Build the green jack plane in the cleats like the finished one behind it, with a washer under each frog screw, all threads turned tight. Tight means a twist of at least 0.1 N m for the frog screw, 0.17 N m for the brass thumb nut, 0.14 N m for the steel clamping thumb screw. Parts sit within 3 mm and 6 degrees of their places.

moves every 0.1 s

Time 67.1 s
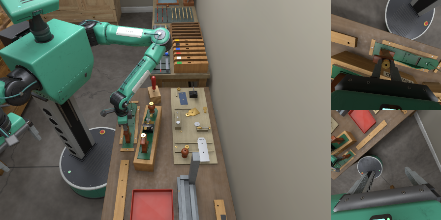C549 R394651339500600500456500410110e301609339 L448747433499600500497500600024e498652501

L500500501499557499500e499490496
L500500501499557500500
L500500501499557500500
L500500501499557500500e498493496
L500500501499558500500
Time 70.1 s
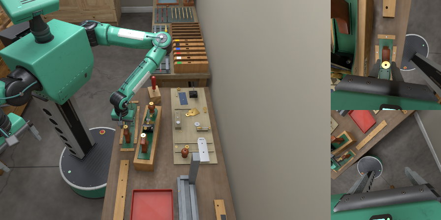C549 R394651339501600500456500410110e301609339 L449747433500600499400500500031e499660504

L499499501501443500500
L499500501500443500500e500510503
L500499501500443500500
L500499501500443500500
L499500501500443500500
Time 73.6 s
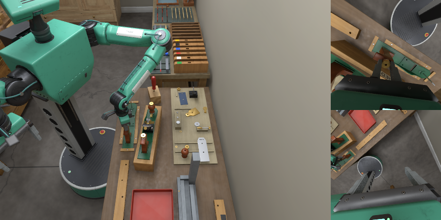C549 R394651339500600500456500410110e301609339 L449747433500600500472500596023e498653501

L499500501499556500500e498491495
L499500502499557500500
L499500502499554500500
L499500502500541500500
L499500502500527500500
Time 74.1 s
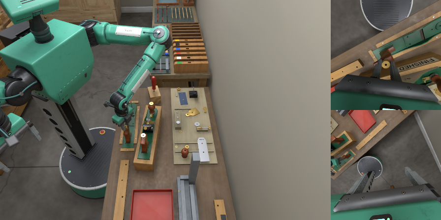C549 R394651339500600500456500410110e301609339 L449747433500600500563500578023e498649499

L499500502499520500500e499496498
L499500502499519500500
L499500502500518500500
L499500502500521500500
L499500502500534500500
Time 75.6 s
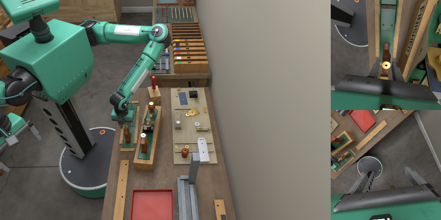C549 R394651339500600500456500410110e301609339 L448748433500600500600500499031e497645497

L500499501500443500500
L500499501500443500500e502508504
L500499501500443500500
L499499501500444500500e501506502
L499499501500444500500
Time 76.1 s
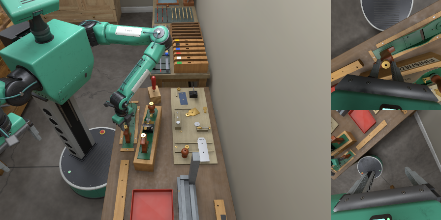C549 R394651339500600500456500410110e301609339 L448747433500600499550501587031e498649499

L500500501501443500500
L500500502501444500500e502509504
L500499501500444500500
L499499501500444500500
L499500501500443500500e502510505
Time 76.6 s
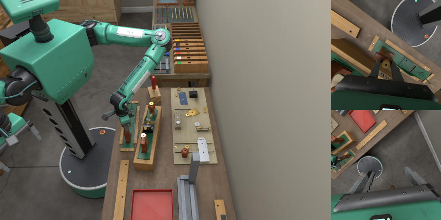C549 R394651339500600500456500410110e301609339 L449747433500600500449500586031e499655502

L500499501500443500500
L500499501500444500500e501510504
L500499501500444500500
L499500502500444501500e501510505
L499500502500443501500
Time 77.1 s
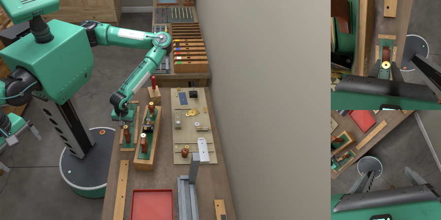C549 R394651339501600500456500410110e301609339 L449747433500600499400500498031e499660504

L499499501500443500500
L499499501501443500500e500512503
L500499501501444500500
L500500501500444500500
L500500501500444500500e500512505
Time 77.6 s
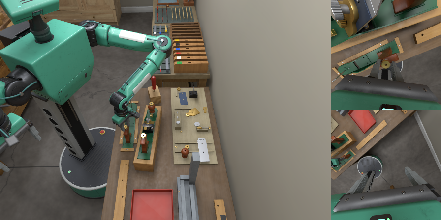C549 R394651339500600500456500410110e301609339 L448747433500600500452500412031e499667506

L500499502500443501500
L499499501500444500500
L499500501500448500500e499513504
L500499501500467500500
L500499501500488500500
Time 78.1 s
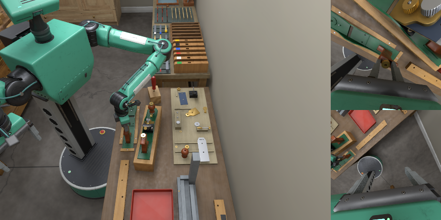C549 R394651339501600500456500410110e301609339 L449747433499600500540500408031e499673509

hold
hold
hold
L499499502499523500469
L499499502499547500500e501488496
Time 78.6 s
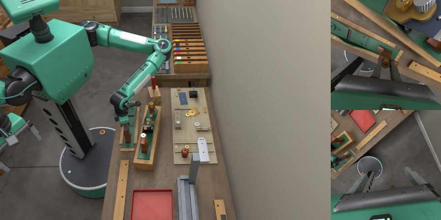C549 R394651339500600500456500410110e301609339 L448747433499600499520499402024e499673509

L500500501500556499500
L499500501500557499500
L499500501499556500500e500486494
L499500501499554500500
L499500501499541500500
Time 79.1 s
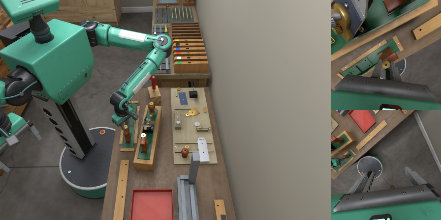C549 R394651339500600500456500410110e301609339 L448747433500600500427500431023e499665506

L499500502500527500500
L499500502500520500500
L499500501499518500500
L499500501499518500500e500494498
L499500501500521500500
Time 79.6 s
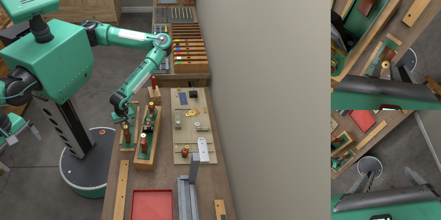C549 R394651339500600500456500410110e301609339 L448747433500600500407500464023e499662505

L499500501500535500500
L499500501499548500500
L499500502499555500500e499488495
L499500502499554500500
L499500502500541500500
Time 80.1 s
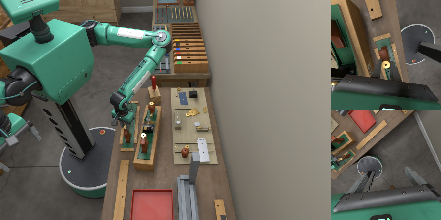C549 R394651339501600500456500410110e301609339 L448747433500600500413500549023e499657503

L499500502500527500500
L499500502500520500500
L499500502500518500500
L499500502500518500500
L499500502500521500500
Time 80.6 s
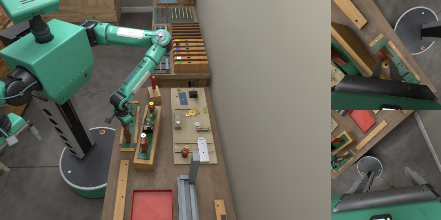C549 R394651339500600500456500410110e301609339 L449747433500600500437500578023e499656502

L499500502499534500500e498492495
L499500502499548500500
L499500502499555499500
L499500502499557499500
L499500502499557500500e498490495
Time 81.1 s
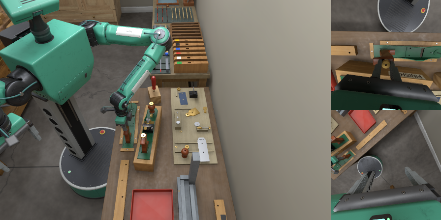C549 R394651339501600500456500410110e301609339 L448747433500600499524501597023e498651500

L500499501500488500500
L500499501
hold
hold
hold
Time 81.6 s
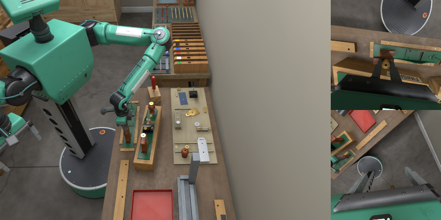C549 R394651339500600500456500410110e301609339 L448747433500600500504500600023e498651500

L500499501500507500500
L500499501500515500500
L500499501500519500500
L500499501499518500500
L500499501499512500500
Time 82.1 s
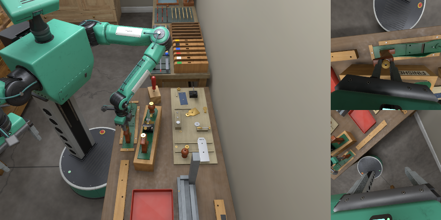C549 R394651339500600500456500410110e301609339 L449747433500600500528500596024e498651500

hold
hold
L499499502500501500510
L499499502500501500509
hold
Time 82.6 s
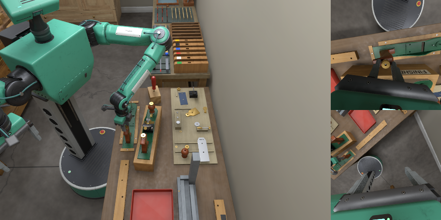C549 R394651339500600500456500410110e301609339 L448747433500600500531500595033e498650500

hold
L500498501
L500487501
L501475503500499500500
L504464512500495499500
L511459522500490499500e502471530
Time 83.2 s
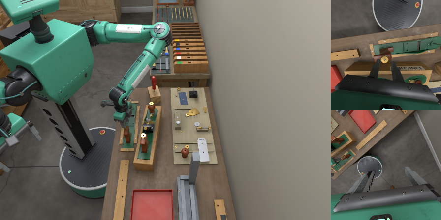C549 R394651339501600500456500410110e301609339 L449738435500600500528500596033e498644504

L523467528500485500500e504475544
L536480530500482501508e503487549
L545492529500480501500
L550498527500479500500
L552500527501479500500
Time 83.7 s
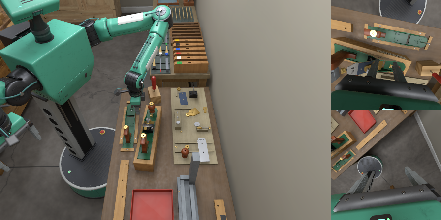C549 R394651339500600500456500410110e301609339 L469728450500600499494501600041e500638530

L551500527501479500500e496500539
L551500527500479499500
L552499527500479499500
L552499527500479500500
L552500527500478500500
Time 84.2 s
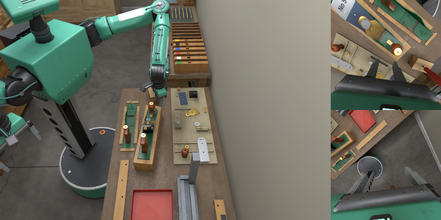C549 R394651339501600500456500410110e301609339 L498728464499600499456500590041e497640551

L552500527501478499500e495502520
L551500527501479499500e496501514
L551499526500479499500e497504511
L550500526500479500500e498505508
L550503526500480500500e500506503
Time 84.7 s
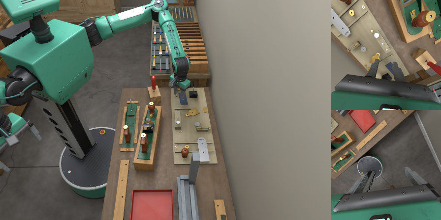C549 R394651339501600500456500410110e301609339 L526728478500600500424500565041e495641560

L548508524500480499500
L544518520500481499500
L541527516500482499500
L538536513500483499500
L536542511500484500500e509525476
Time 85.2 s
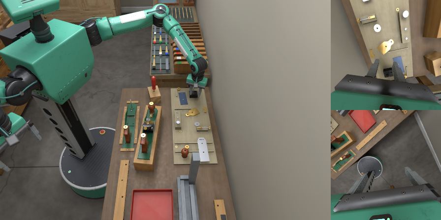C549 R394651339501600500456500410110e301609339 L550740488500600500406500534041e497650556

L535545509500485500500e510528471
L534544509501485499500e508531468
L529539508500487499500
L523532506500489499500
L513524504500493499500
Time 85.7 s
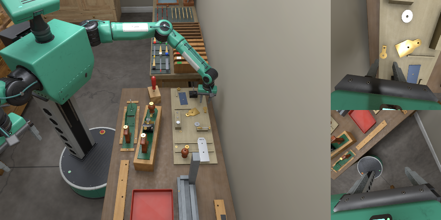C549 R394651339500600500456500410110e301609339 L568762493499600500400499508041e500665542

L504516501
L500508499
L499502499
hold
hold
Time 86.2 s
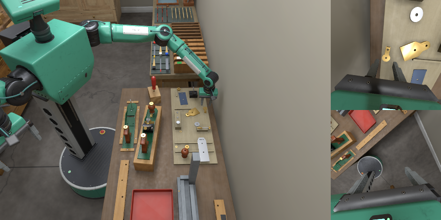C549 R394651339500600500456500410110e301609339 L569767493500600500400500506041e500669540

hold
hold
hold
L498499500
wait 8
L500507500
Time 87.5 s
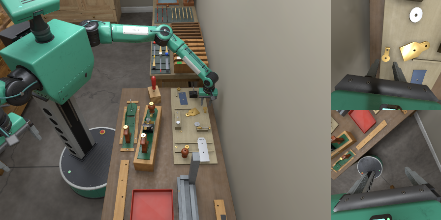C549 R394651339500600500456500410110e301609339 L569767493500600500400500506041e500669540

L500515499
L500518498
L500515499
L499509501
L498504501
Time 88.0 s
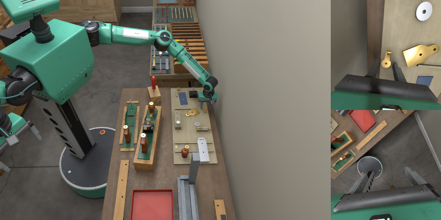C549 R394651339500600500456500410110e301609339 L569775493500600500400500506041e500675536

L499501501
hold
hold
hold
L499500500500500500480
hold
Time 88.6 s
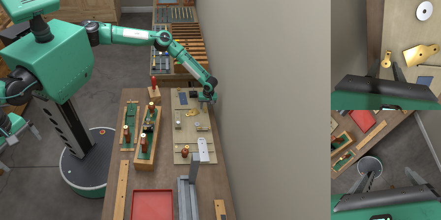C549 R394651339501600500456500410110e301609339 L569775493500600500400500506032e499675536

hold
hold
L499498501
L499488501500500500493e501490501
L496476501500501499504e502481510
L480472504500502500500e500473525
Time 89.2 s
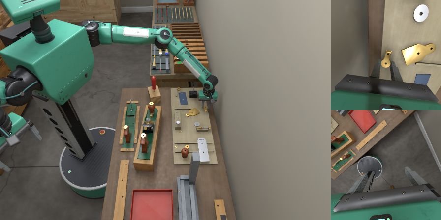C549 R394651339500600500456500410110e301609339 L569770492500600500400500507027e500671538

L463474507500504500500e497468536
L450479509500505500500
L444482509500505501500
L441486509500506501500e485490544
L441486509500506501500e485494541
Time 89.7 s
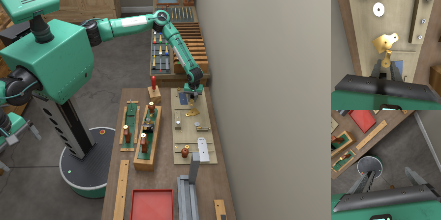C549 R394651339500600500456500410110e301609339 L543760496501600500401501516027e495657561

L442486509500506501500e485492534
L442485509500506501500e485490530
L441486509500506501500
L441486509500506501500e483503530
L441486509500506500500e482506528
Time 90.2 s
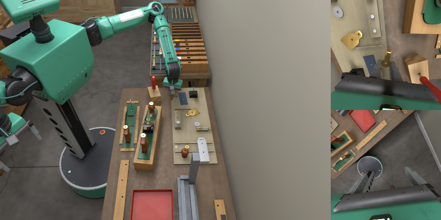C549 R394651339500600500456500410110e301609339 L512752501501600500404500527027e486654579

L442487510500506500500e483502525
L442486509500506501500e485500520
L443485508500506501500e486500518
L450488508500505501500e488500515
L458490507500504500500
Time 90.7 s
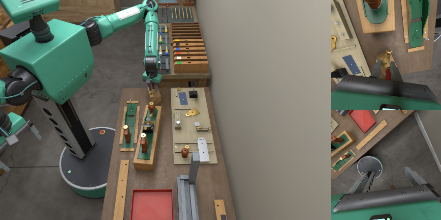C549 R394651339500600500456500410110e301609339 L482745505501600500407501537027e478655591

L470493505500503500500
L480496503
L491498501
L497498501
L499499501
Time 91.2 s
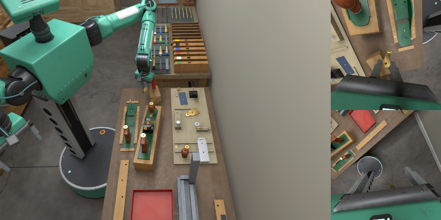C549 R394651339500600500456500410110e301609339 L473743506501600500408501539027e476655593

L499499501500501500500
hold
L500500500500500500500
L500500500 B500499501
B502493508
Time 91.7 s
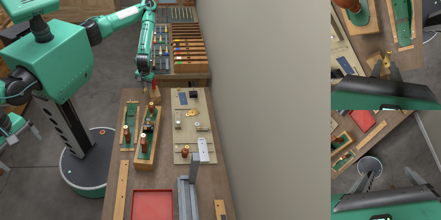C549 R394651339500600500456500410110e301609338 L473743507500600500408500540027e476656593

B506482520
B511469534
B515458547
B518450556
B521445563
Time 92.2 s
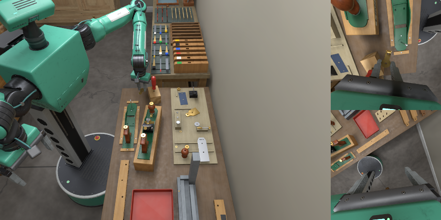C549 R411651326500600500469500405110e320609313 L466743503500600500404500527027e457655590

B523442567
B522444566
B520446562
B517453554
B514462544
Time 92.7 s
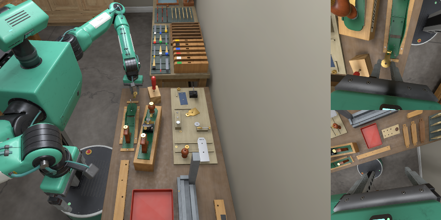C549 R444652311500600501492501400110e358609277 L456743496500600500400500503027e427656578

B510472532
B505485517
hold
hold
hold
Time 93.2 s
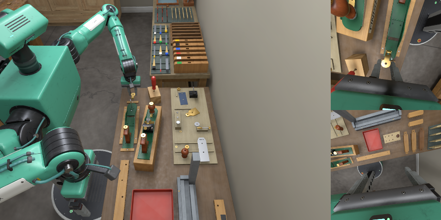C549 R453651310500600500498500400110e369609270 L453743495500600500400500497027e419656575

hold
hold
hold
hold
hold
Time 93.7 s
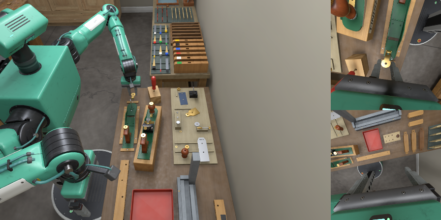C549 R453651309500600500498500400110e369609270 L453743494500600500400500497027e419655574

hold
hold
L492509500
L487518499
L489519500
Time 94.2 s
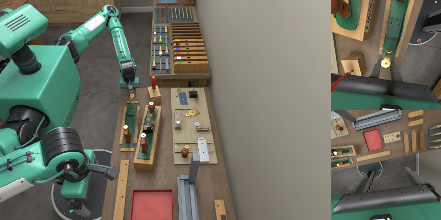C549 R453651309500600500498500400110e369609270 L451747494500600500400500497027e419657574

L494516500e501512499
L498509500e499511500
Le499504501
L499499500
hold
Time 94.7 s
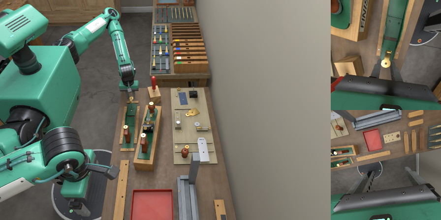C549 R453651309500600500498500400110e369609270 L449752494500600500400500497027e419661574

hold
hold
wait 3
L495502503499498500500
L492505505498497500500
L493507505
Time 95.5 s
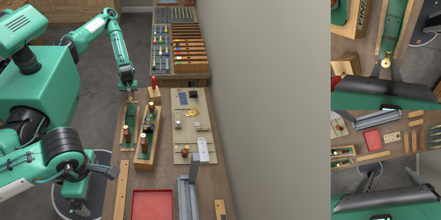C549 R453651309500600500498500400110e369609270 L447753495500600498400500495027e417661575

L496507503499499500500
L499504501
hold
hold
hold
L499501500
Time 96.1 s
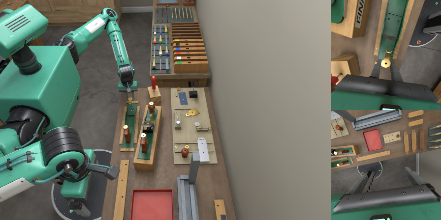C549 R453651309500600500498500400110e369609270 L447755496500600498400500494027e416662576

L499503500
L499505500
L499504500
L499502500
hold
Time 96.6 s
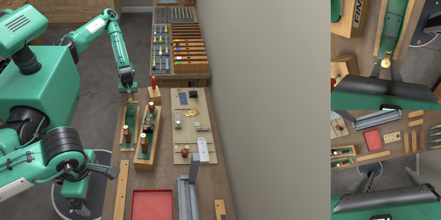C549 R453651309500600500498500400110e369609270 L447757496500600498400500494027e417663575

hold
hold
L500508501
L500517501
L499522500
L499524500
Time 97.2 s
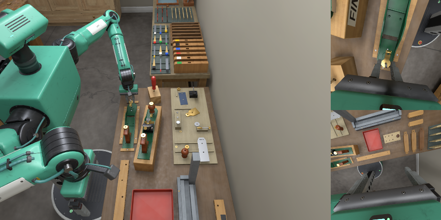C549 R453651309500600500498500400110e369609270 L447763496500600498400500494027e419665574

L499524500
L499522500
L499517500
L499512500e502510497
L499507500e499508499
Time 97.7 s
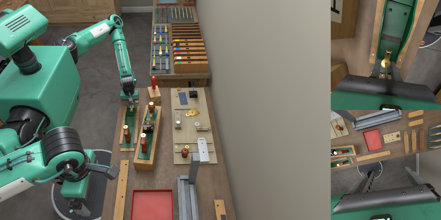C549 R453651309500600500498500400110e369609270 L447774496500600498400500494027e423670572

L499505501
hold
L499500500
hold
hold
L499500500500500500510
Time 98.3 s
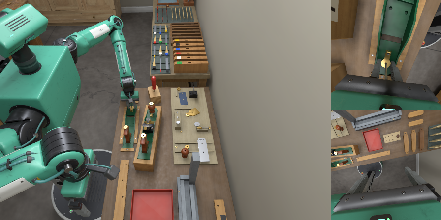C549 R453651309500600500498500400110e369609270 L447776496500600498400500494027e423671572

L499500500500500500508
hold
hold
L499493500
L499481501
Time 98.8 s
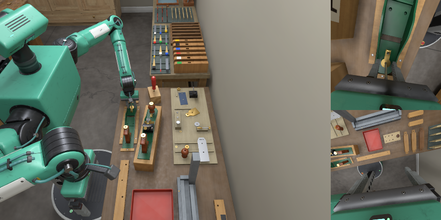C549 R453651309500600500498500400110e369609270 L447774496500600498400500494035e422671572

L500466501
L500452501
L506448498500500500510
L518452494
L533465489e522486492
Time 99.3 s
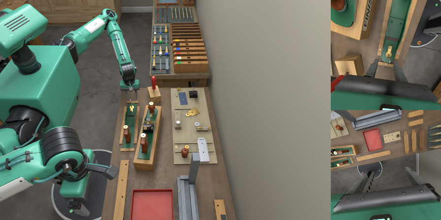C549 R453651309500600500498500400110e369609270 L452749494500600498400500494045e416663575

L547483485501501500500
L554494482
L555498481
L554499481
L555499481e541500470
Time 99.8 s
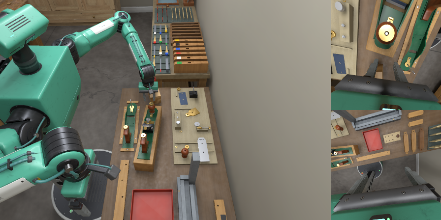C549 R453651309500600500498500400110e369609270 L482747485500600499400500495045e438661564

L554500482e539498468
L555501482500501499500
L555504482
L554507482
L553509482e531509462
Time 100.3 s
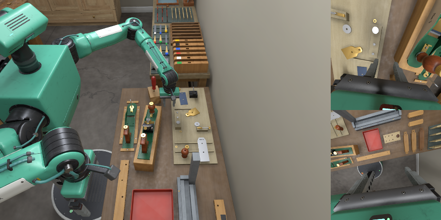C549 R453651309500600500498500400110e369609269 L512749475499600499400499496045e457662547

L553512482e530510459
L554513483501501499500e527513457
L553514483e527516451
L553515483e524518448
L553514483e522519443
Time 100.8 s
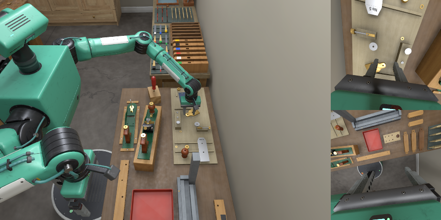C549 R453651309500600500498500400110e369609269 L541757465499600500400499497045e472669522

L542518487
L527524492
L512526498
L504521501
L500513502
